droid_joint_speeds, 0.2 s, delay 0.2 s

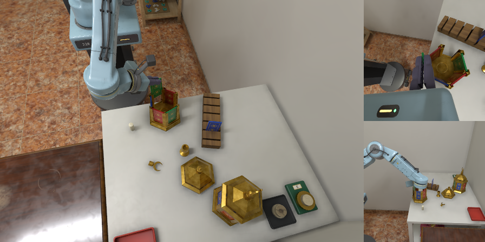R joints -28 55 -36 84 -64 -119 -103, 587 225 175, -32 77 -55, 92 39 0, 2. Torso joints 514. Camera 1030 180 707, -45 15 -88, 24 97 5

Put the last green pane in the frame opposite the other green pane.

[0.01, 0.16, 0.01, -0.03, 0.01, 0.06, -0.09, 1.00, 0.000]
